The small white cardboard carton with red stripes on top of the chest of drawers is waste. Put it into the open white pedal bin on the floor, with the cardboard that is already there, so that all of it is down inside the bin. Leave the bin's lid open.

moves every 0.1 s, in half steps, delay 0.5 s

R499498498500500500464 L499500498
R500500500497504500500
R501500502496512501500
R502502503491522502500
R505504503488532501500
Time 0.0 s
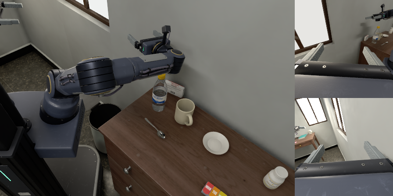C548 R501638463451510587587512548110e472608365 L361640501598509519518512402110e297586429

R505508503484536502500 L497498500
R505510503485538504500
R505512503485538504500
R507514502485538504500
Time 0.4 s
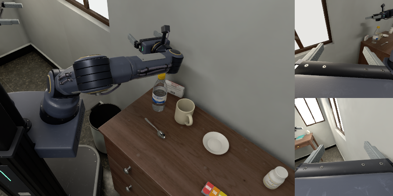C548 R501638463456511589589514543105e470607365 L362640501598509519518512402110e297586429

R507516502484538505500
R504518502487538505500
R503520500487538505500
R503520498487536505500
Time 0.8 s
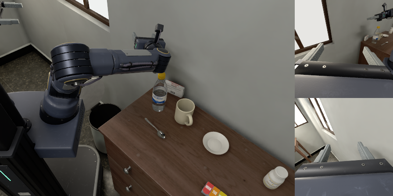C548 R503640464479520596597519517074e458599366 L361640501598509519518512402110e297586429

R503522498487536505500
R503524498487538505500
R503526498488538507500
R503528498488538507500
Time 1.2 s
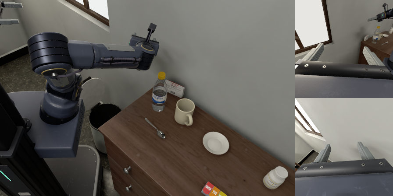C548 R504644465505531595597523488074e446593367 L361640501598509519518512402110e297586429

R502530496488540507500
R502530496489538506500
R501532494489538506500
R501534494489538506500
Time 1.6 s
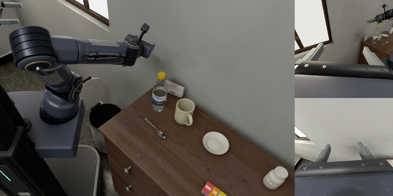C548 R505649465528540587589524461074e436590369 L361640501598509519518512402110e297586429

R501536494489540506500
R502538496491540507500e537492524
R505540493491540507500e542486541
R505542493491540505500e545482554
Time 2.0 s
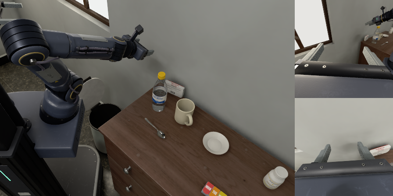C548 R505655464548549573573524436074e431588372 L361640501598509519518512402110e297586429

R504542492491540505500
R505542493492540503500
R507542492491540502500
R508546494491540502500
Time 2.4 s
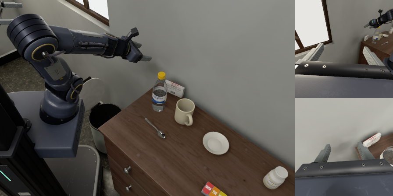C548 R506664463565557550548521415074e437586377 L361640501598509519518512402110e297586429

R509546493491538502500
R512546493491540502500
R514546492492540499500
R517548492492540499500
